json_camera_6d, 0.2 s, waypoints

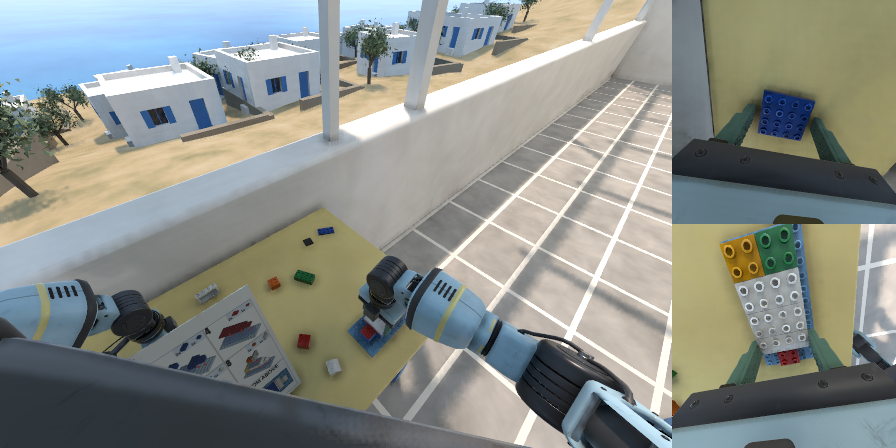R 112 265 689, 0 72 69, 67 51 -53, 62. L -434 335 671, 1 72 69, -64 -53 55, 77. Base. Head 10 44. Camera 717, 0 -72 -69
{"right": {"position": [0.112, 0.265, 0.689], "rotation": [0.739, -0.466, 0.487, 0.674, 0.511, -0.534], "gripper": 0.062}, "left": {"position": [-0.434, 0.335, 0.671], "rotation": [-0.765, 0.449, -0.461, -0.644, -0.529, 0.553], "gripper": 0.077}, "base": [0.000, 0.000, 0.000], "head": [0.180, 0.760]}

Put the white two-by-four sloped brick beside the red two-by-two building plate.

{"right": {"position": [0.112, 0.266, 0.689], "rotation": [0.740, -0.458, 0.493, 0.672, 0.512, -0.535], "gripper": 0.077}, "left": {"position": [-0.434, 0.335, 0.671], "rotation": [-0.765, 0.446, -0.464, -0.644, -0.532, 0.550], "gripper": 0.040}, "base": [0.000, 0.000, 0.000], "head": [0.179, 0.760]}
